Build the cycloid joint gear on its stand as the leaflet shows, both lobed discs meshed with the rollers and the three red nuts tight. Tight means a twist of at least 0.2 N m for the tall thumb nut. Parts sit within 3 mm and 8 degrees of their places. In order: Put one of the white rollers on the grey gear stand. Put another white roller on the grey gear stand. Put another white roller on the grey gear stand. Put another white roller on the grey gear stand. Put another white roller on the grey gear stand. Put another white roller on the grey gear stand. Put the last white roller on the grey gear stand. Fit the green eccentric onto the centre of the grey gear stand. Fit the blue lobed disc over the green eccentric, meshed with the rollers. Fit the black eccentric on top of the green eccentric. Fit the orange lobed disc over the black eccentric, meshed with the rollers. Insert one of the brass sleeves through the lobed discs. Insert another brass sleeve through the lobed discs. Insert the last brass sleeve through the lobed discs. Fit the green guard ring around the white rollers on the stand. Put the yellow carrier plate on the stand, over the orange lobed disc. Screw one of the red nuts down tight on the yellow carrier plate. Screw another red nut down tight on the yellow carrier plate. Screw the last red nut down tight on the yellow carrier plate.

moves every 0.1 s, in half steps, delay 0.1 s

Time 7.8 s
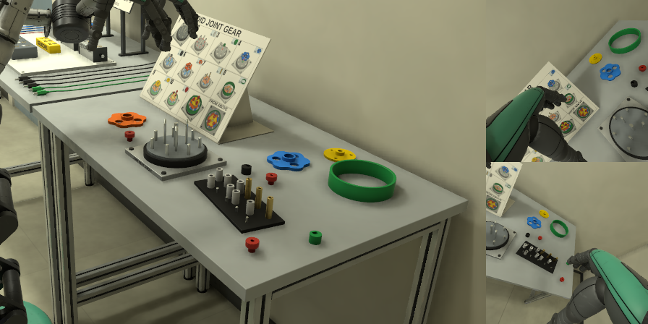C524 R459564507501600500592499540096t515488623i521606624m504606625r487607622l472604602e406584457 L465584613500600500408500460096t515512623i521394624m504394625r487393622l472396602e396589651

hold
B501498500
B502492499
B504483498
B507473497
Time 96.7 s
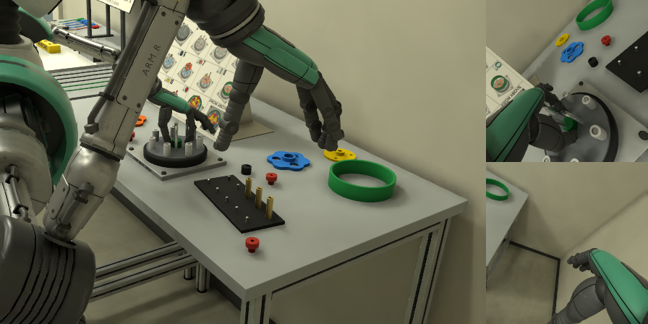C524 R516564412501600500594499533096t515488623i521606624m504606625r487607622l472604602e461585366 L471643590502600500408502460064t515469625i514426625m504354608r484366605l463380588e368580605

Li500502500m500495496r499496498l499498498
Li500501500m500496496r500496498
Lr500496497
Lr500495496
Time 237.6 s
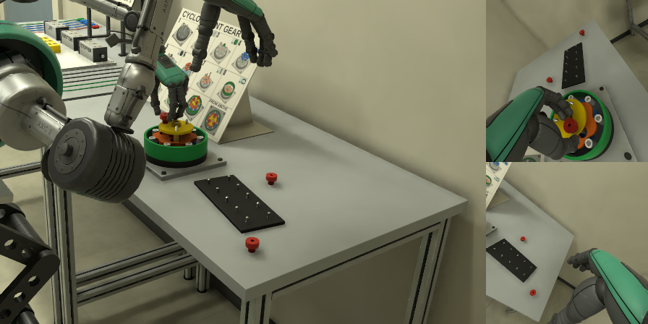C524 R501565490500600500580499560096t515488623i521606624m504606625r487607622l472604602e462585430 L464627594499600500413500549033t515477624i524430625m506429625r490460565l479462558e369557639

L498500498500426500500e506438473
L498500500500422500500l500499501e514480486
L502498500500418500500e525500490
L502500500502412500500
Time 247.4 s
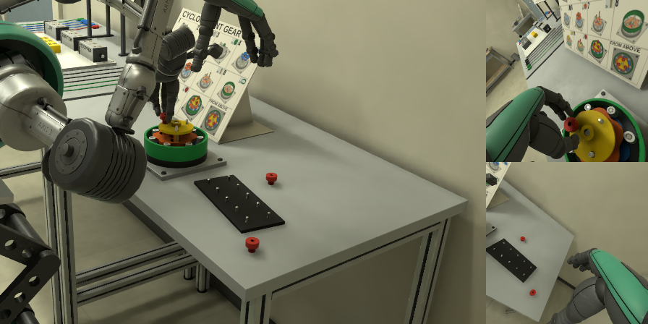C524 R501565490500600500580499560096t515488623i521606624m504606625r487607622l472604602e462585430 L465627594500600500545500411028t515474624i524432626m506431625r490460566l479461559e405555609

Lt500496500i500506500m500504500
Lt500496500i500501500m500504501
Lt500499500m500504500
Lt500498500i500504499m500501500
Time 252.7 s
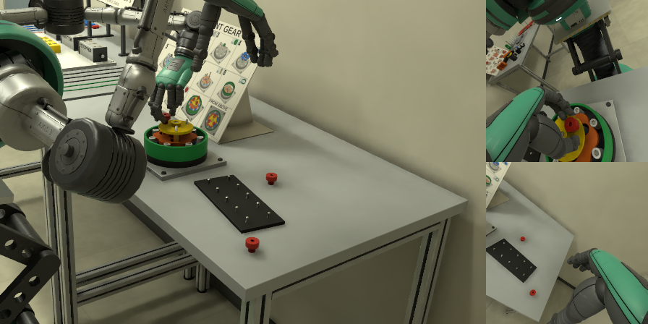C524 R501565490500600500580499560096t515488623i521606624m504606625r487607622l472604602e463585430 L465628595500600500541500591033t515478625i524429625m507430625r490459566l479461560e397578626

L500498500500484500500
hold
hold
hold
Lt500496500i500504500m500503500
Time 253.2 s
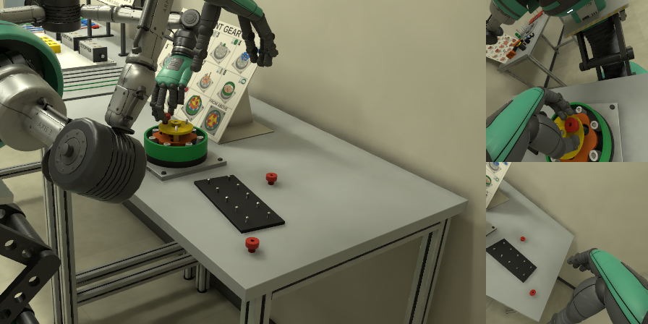C524 R501565490500600500580499560096t515488623i521606624m504606625r487607622l472604602e463585430 L465628595500600500534500594033t515478625i524429625m507430625r490460566l479461560e396578627

Lt500494500i500505500m500505500
Li500505500m500505500
Lt500495500i500506500m500505500
Lt500495500i500506500m500505500
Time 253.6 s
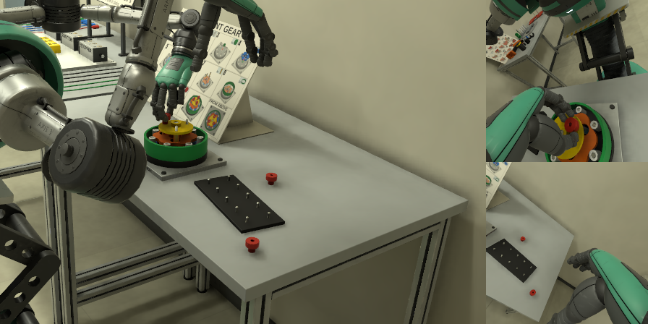C524 R501565490500600500580499560096t515488623i521606624m504606625r487607622l472604602e463585430 L465628595500600500535500594022t515472625i524434626m507435625r490460566l479461560e396578627

Lt500495500i500501500m500505500
Lt500493498i499505499m500503499
Lt502479493i498511496m499509496r500500498l500500498
Lt503475490i498515495m499511494r500500497l501500497
hold
L500500500500502500500t503475491i497515495m500512495r500500497l501499497
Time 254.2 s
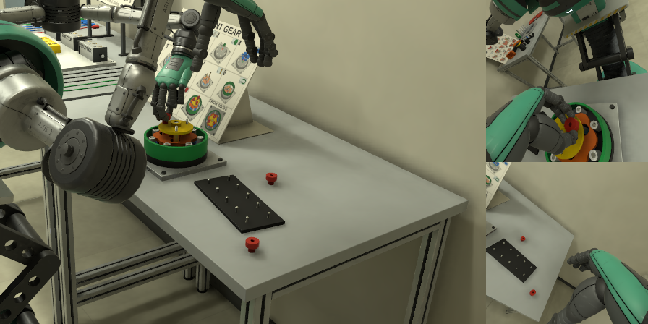C524 R501565490500600500580499560096t515488623i521606624m504606625r487607622l472604602e463585430 L465628595500600500535500594017t515469624i525437626m506437625r490460564l479461557e396578627

L500500498500506500500r500500497
L498500498500516500500r500500497l500500498
L500500500500534500500m499512495r500500497l500500498
L500500500500548500500
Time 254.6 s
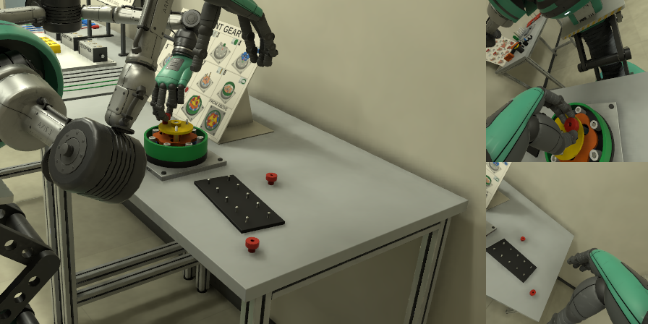C524 R501564490500600500580499560096t515488623i521606624m504606625r487607622l472604602e463585430 L465628595500600500542500591017t516469624i524437626m507438625r491460560l479460555e399578625

L500500500500552500500t502472488i498517494m499513494r500499497l500499498
L498500500500550500500t500468486i497519493m499513494l500499498e532492462
L498500500500552500500t498465484i497521492m500514493
L498498500502556500500r499499499l500499499
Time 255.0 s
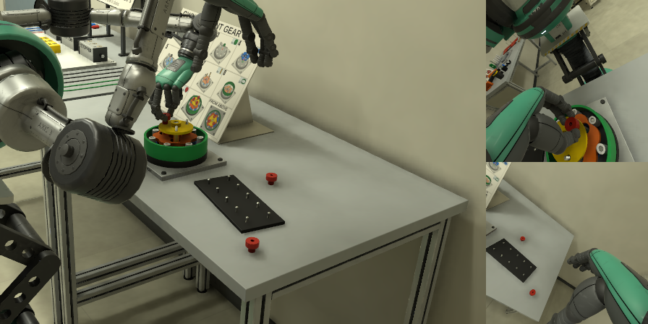C524 R501564490500600500580499560096t515488623i521606624m504606625r487607622l472604602e462585430 L465628594500600499571501571016t521469624i524436626m505440624r491459557l479459552e405578617

L498498500502556500500t494467485m501512494l500499499e523490466
L496498503502548500500r499499499e516476473
L495498505502530500500t489467485r500498499
L495498507
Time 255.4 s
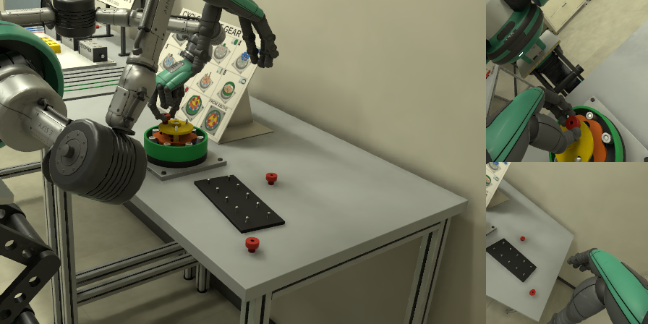C524 R502565490500600500580499560096t515488623i521606624m504606625r487607622l472604602e462585430 L465628593500600499591500542014t522468624i526435626m505443624r490458556l478458551e409575612

Lm500508495
hold
Lt495476491i496516495m500506497
Lt498493498i499505499m501502499
Lt501501500i500499500m501499500
Lt500501500i501499500m501498500
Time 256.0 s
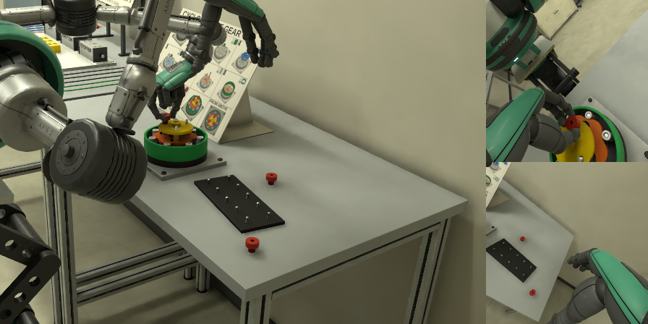C524 R501565490500600500580499560096t515488623i521606624m504606625r487607622l472604602e463585430 L465628593500600500592500540016t521469624i525434626m505443624r490457556l478458551e409575611

Lt500502500i500498500m500497500
Li500498499m500496500
Lt498505500i499495500m500491501r500501502l500501501
Lt496507500i499495500m501489501r500502504l500502504
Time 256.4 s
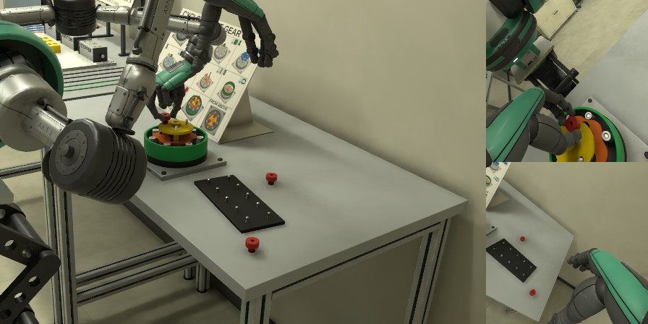C524 R501565490500600500580499560096t515488623i521606624m504606625r487607622l472604602e463585430 L465628594500600500592500540022t521472625i526432626m505438624r490457556l478458551e409575612

Lt495505500i499497500m502489501r500501503l500501503
Li499500499m501494500r500501506l501501505
Lt497500500m500499500
Lm500502500r500500504l500500503
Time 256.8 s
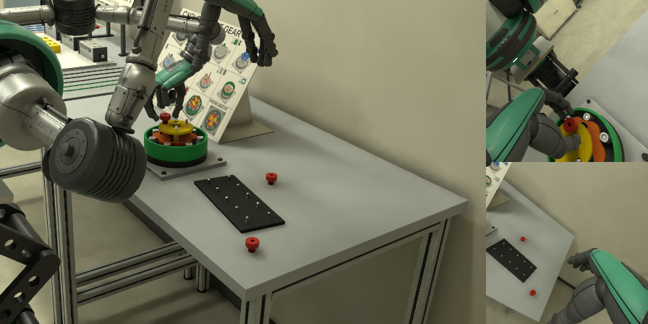C524 R501565490500600500580499560096t515488623i521606624m504606625r487607622l472604602e463585430 L465628595500600500592500540035t517477625i524429626m506427625r490459562l478460556e409575612

Lr500500502l500500502
L500500500500498500500r500500502l500500502
L498500502500492500500
L498498500500476500500r500501501
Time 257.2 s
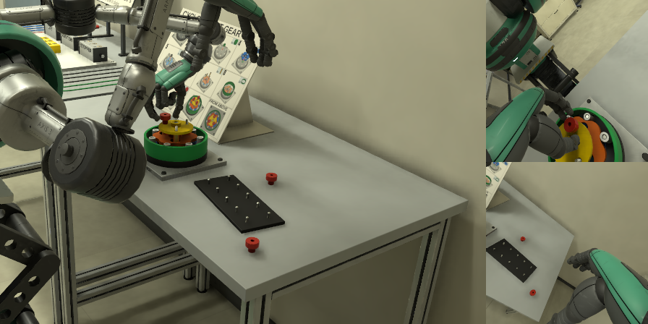C524 R501565490500600500580499560096t515488623i521606624m504606625r487607622l472604602e463585430 L465628594500600500591500542033t515477625i524429625m506429625r490459565l478460559e409575612

L498498500498456500500e484498525
L498498500498432500500
L498498502500414500500
L498500502500406500500e440498568
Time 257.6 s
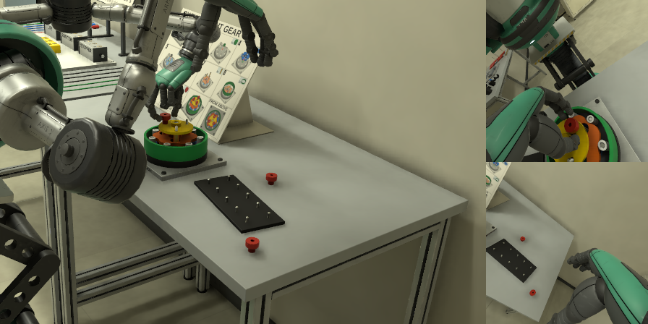C524 R501565490500600500580499560096t515488623i521606624m504606625r487607622l472604602e462585430 L465628595500600501565500576033t515477625i524429625m506429625r490460566l478460559e403575620

L498498502498412500500
L498498500498444500500
L500498498498478498500l500501500
L500500498500496498500
